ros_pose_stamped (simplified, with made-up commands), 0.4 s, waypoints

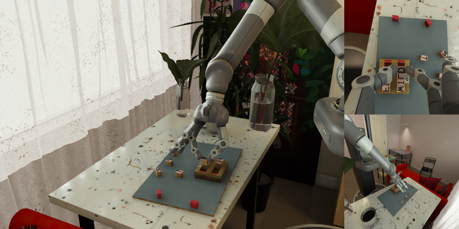R 504 23 87, 12 41 -91, 97 -22 3, 16, tips 0 -21 176, 30 103 173, 0 18 178, -30 99 175. Camera 426 984 615, 18 -91 -37, -98 -18 -2
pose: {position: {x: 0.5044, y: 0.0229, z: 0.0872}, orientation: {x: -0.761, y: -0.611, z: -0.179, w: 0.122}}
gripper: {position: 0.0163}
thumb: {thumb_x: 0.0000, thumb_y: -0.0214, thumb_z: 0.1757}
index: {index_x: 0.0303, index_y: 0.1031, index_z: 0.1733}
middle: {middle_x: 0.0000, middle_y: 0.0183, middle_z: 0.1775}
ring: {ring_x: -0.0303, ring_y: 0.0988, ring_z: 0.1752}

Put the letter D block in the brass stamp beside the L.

pose: {position: {x: 0.5053, y: 0.0227, z: 0.0747}, orientation: {x: -0.760, y: -0.612, z: -0.181, w: 0.122}}
gripper: {position: 0.0016}
thumb: {thumb_x: 0.0000, thumb_y: -0.0156, thumb_z: 0.1738}
index: {index_x: 0.0303, index_y: 0.1084, index_z: 0.1697}
middle: {middle_x: 0.0000, middle_y: 0.0096, middle_z: 0.1747}
ring: {ring_x: -0.0303, ring_y: 0.0986, ring_z: 0.1753}
